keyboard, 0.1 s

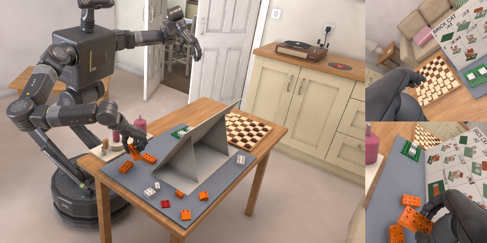R -142 672 942, 0 100 0, 87 0 49, 27, tips 16 24 124, 24 66 126, 6 66 125, -10 43 56, -22 42 51. L 59 425 1463, 0 100 0, -82 0 57, 96, tips 15 12 123, 21 -106 124, 4 -106 125, -13 -107 122, -28 -104 102. Base. Camera 785, 4 49 87, 100 -8 0

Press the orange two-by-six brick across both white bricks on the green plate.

R> d6 r8 w9 e2 x15 thumb -1 0 0
